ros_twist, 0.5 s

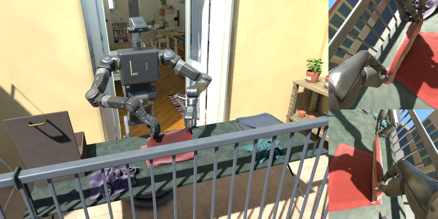R 543 -25 917, 0 0 -100, 42 91 0, 2, tips 14 38 125, 17 53 126, 4 56 125, -12 46 120, -28 49 109. L 540 190 917, 0 0 -100, -86 51 0, 0, tips 14 -38 125, 18 -53 126, 4 -52 126, -12 -47 122, -27 -49 109. Base. Camera 1715 -247 1623, -88 22 -42, 26 96 -4

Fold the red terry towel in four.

right_twist: {linear: {x: -0.099, y: 0.001, z: -0.090}, angular: {x: 0.00, y: 0.02, z: 0.22}}
right_gripper: {position: 0.000}
right_thumb: {thumb_x: 0.000, thumb_y: 0.000, thumb_z: 0.000}
right_index: {index_x: 0.000, index_y: 0.000, index_z: 0.000}
right_middle: {middle_x: 0.000, middle_y: 0.000, middle_z: 0.000}
right_ring: {ring_x: 0.000, ring_y: 0.000, ring_z: 0.000}
right_little: {little_x: 0.000, little_y: 0.000, little_z: 0.000}
left_twist: {linear: {x: -0.100, y: 0.000, z: -0.089}, angular: {x: 0.00, y: 0.00, z: 0.00}}
left_gripper: {position: 0.000}
left_thumb: {thumb_x: 0.000, thumb_y: 0.000, thumb_z: 0.000}
left_index: {index_x: 0.000, index_y: 0.000, index_z: 0.000}
left_middle: {middle_x: 0.000, middle_y: 0.000, middle_z: 0.000}
left_ring: {ring_x: 0.000, ring_y: 0.000, ring_z: 0.000}
left_little: {little_x: 0.000, little_y: 0.000, little_z: 0.000}
cmd_vel: {linear: {x: 0.000, y: 0.000}, angular: {z: 0.000}}
